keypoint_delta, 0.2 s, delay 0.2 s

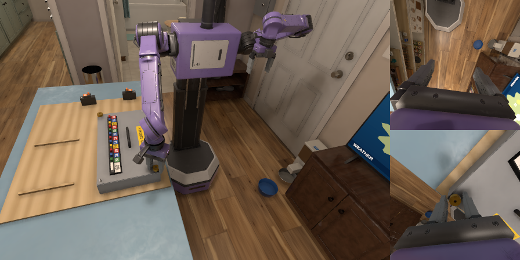R -92 652 512, 0 100 0, -96 0 30, 37. L 350 427 966, 0 100 0, 95 0 31, 94. Base. Camera 1562, 6 66 75, 100 -9 0

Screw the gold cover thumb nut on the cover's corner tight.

R499500500454501500547501504 L500500500 B500500500
